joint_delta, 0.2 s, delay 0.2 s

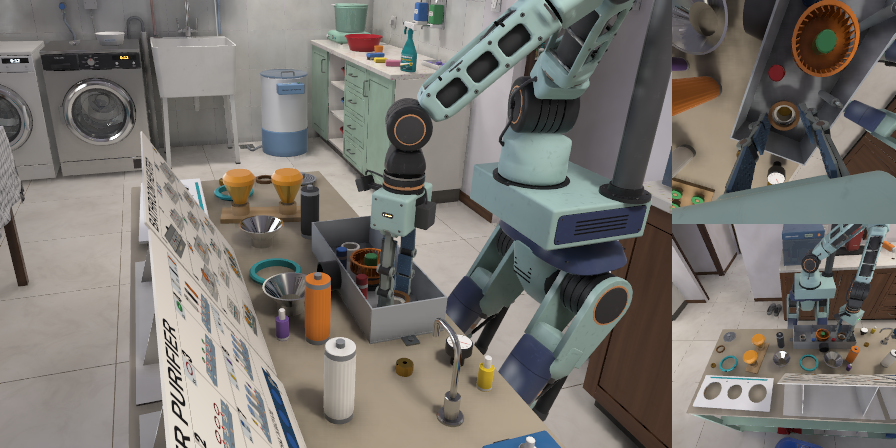R joints -73 43 -59 123 54 46 29, 395 167 875, 1 0 -100, -77 -64 -1, 51. Torso joints 353. Base. Camera 754 910 1361, -29 -86 -41, -95 31 2

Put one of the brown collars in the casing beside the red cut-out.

R522516532503528477480494 B500500500
